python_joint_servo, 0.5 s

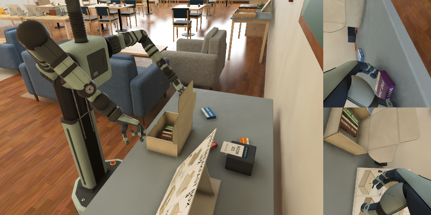R joints 151 33 -5 130 -2 21 -80, 471 -287 196, 28 -32 -91, 76 65 1, 43, tips 13 11 105, 20 67 105, 5 67 106, -8 34 55. L joints 98 85 32 96 -8 -4 -145, 435 463 15, 43 32 -84, -60 80 -1, 63, tips 13 -2 105, 19 -77 105, 5 -77 105, -9 -34 55. Torso joints 798. Base. Camera 854 -871 761, -35 78 -52, 92 38 -4
right.servo_j([2.631, 0.584, -0.090, 2.265, -0.039, 0.367, -1.395])
right.gripper.move(0.043)
right.move_thumb(0.013, 0.011, 0.105)
right.move_index(0.020, 0.067, 0.105)
right.move_middle(0.005, 0.067, 0.106)
right.move_ring(-0.008, 0.034, 0.055)
left.servo_j([1.707, 1.482, 0.552, 1.672, -0.137, -0.071, -2.535])
left.gripper.move(0.063)
left.move_thumb(0.013, -0.002, 0.105)
left.move_index(0.019, -0.077, 0.105)
left.move_middle(0.005, -0.077, 0.105)
left.move_ring(-0.009, -0.034, 0.055)
torso.move(0.798)
base.move(0.000, 0.000, 0.000)

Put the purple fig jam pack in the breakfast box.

right.servo_j([2.631, 0.582, -0.089, 2.265, -0.038, 0.367, -1.392])
right.move_thumb(0.013, 0.012, 0.105)
right.move_middle(0.005, 0.068, 0.105)
right.move_ring(-0.008, 0.034, 0.056)
left.servo_j([1.710, 1.480, 0.552, 1.671, -0.129, -0.068, -2.536])
left.gripper.move(0.049)
left.move_thumb(0.013, -0.008, 0.105)
left.move_index(0.020, -0.068, 0.106)
left.move_middle(0.005, -0.069, 0.105)
